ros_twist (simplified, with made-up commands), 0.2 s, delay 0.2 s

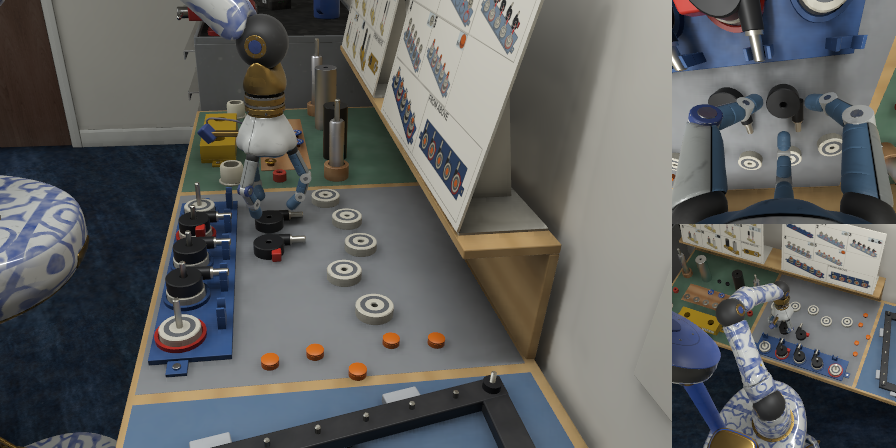R 496 133 47, 0 -1 -100, 58 81 -1, 55, tips 0 -35 146, 31 18 147, -30 17 146. Base. Camera 490 -719 479, 12 86 -49, 99 -13 1

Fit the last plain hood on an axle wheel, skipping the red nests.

twist: {linear: {x: -0.006, y: -0.004, z: -0.077}, angular: {x: 0.00, y: -0.06, z: 0.00}}
gripper: {position: 0.054}
thumb: {thumb_x: 0.000, thumb_y: 0.000, thumb_z: 0.000}
index: {index_x: 0.000, index_y: 0.000, index_z: 0.000}
middle: {middle_x: 0.000, middle_y: 0.000, middle_z: 0.000}
cmd_vel: {linear: {x: 0.000, y: 0.000}, angular: {z: 0.00}}
